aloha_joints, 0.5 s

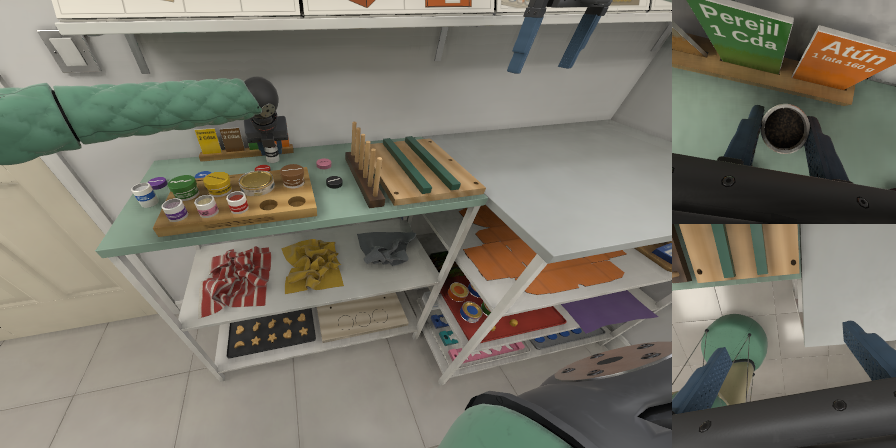R joints 16 119 5 115 124 -96 25, 505 -542 309, 0 0 -100, 0 -100 0, 110. L joints 99 18 -99 89 71 -71 68, 911 -95 35, 50 -7 -86, -13 -99 0, 39. Torso joints 482. Base. Camera 139 -33 398, 70 -25 -67, -34 -94 0
[1.735, 0.316, -1.720, 1.546, 1.237, -1.241, 1.183, 0.36, 0.279, 2.072, 0.086, 2.014, 2.173, -1.682, 0.429, 1.00, 0.482, 0.000, 0.000, 0.000]

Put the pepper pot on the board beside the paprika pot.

[1.758, 0.342, -1.701, 1.606, 1.249, -1.276, 1.205, 0.27, 0.281, 2.072, 0.086, 2.015, 2.173, -1.683, 0.430, 1.00, 0.482, 0.000, 0.000, 0.000]
